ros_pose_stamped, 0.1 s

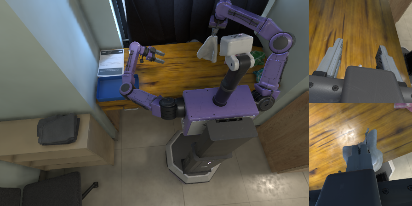R 559 -105 373, 25 -6 -97, -27 -96 -1, 2. L 553 227 186, -11 -88 -47, -99 13 0, 60. Base. Camera -342 318 1179, 47 0 -88, -8 -100 -4
right_pose: {position: {x: 0.5591, y: -0.1048, z: 0.3729}, orientation: {x: 0.982, y: -0.133, z: 0.131, w: 0.015}}
right_gripper: {position: 0.0023}
left_pose: {position: {x: 0.5526, y: 0.2266, z: 0.1856}, orientation: {x: 0.564, y: -0.644, z: 0.342, w: 0.387}}
left_gripper: {position: 0.0603}
base: {forward: 0.0000, left: 0.0000, turn_left: 0.000}

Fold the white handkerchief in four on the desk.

right_pose: {position: {x: 0.5577, y: -0.1043, z: 0.3791}, orientation: {x: 0.969, y: -0.131, z: 0.208, w: 0.025}}
right_gripper: {position: 0.0029}
left_pose: {position: {x: 0.5525, y: 0.2266, z: 0.1856}, orientation: {x: 0.564, y: -0.644, z: 0.342, w: 0.387}}
base: {forward: 0.0002, left: 0.0000, turn_left: 0.000}
